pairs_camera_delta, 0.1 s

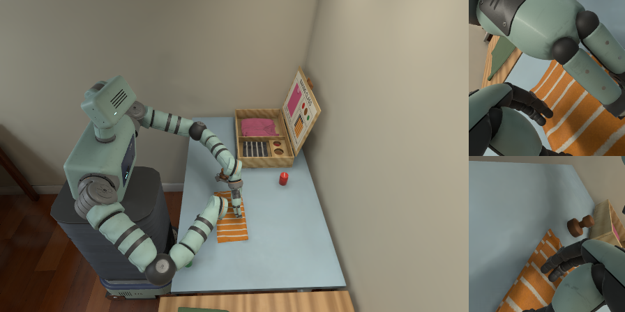R -62 249 1195, 12 71 70, -6 -69 72, 48, tips 12 9 104, 18 69 105, 3 69 105. L 16 242 1202, 15 70 70, -10 -70 71, 47, tips 13 -9 105, 18 -69 105, 3 -69 106. Base. Camera 1042, 2 -72 -70

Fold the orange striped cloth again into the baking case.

R: position x=+0 y=+6 z=+6 rotation rx=+0.1 ry=+0.3 rz=+0.4 grip=+1 thumb thumb_x=+0 thumb_y=+0 thumb_z=+0 index index_x=+0 index_y=+0 index_z=+0 middle middle_x=+0 middle_y=+0 middle_z=+0 | L: position x=+0 y=+8 z=+5 rotation rx=+0.0 ry=+0.0 rz=-0.1 grip=-1 thumb thumb_x=+0 thumb_y=-1 thumb_z=+0 middle middle_x=+0 middle_y=+1 middle_z=+0 | base forward=+0 left=+0 turn_left=+0.0
